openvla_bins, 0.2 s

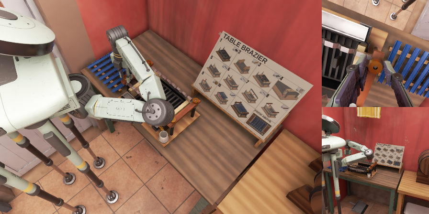R -174 -153 1106, 0 54 84, -89 -38 25, 34. Base. Camera 1022, 0 -54 -84

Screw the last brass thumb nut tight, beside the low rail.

128 128 128 128 114 106 71 128 128 128
